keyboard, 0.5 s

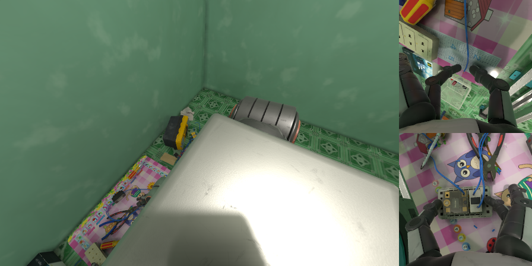R -308 912 110, -49 79 -37, -60 0 80, 84, tips 0 -56 145, 23 84 142, 0 45 146, -23 87 140. L -410 915 -166, -36 93 11, 89 37 -27, 14, tips 0 16 144, 23 -102 130, 0 -16 146, -23 -102 130. Base. Camera 1207, 0 80 59, 100 0 0

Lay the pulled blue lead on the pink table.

R> d3 r15 w2 z8 thumb 0 4 1 index 0 11 -7 middle 0 -2 1 ring 0 8 -6 L> d2 r34 s1 i1 x1 thumb 0 -4 0
